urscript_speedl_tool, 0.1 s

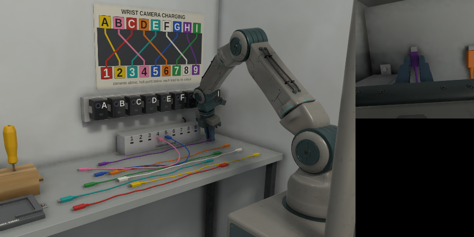R 150 381 1375, 17 92 34, 62 17 -77, 15. Camera 401, 0 21 98, 100 -2 0

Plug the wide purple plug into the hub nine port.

speedl(in_tool([0.056, 0.011, -0.063, 0.10, -0.05, -0.26]), a=5)
rq_move(255)
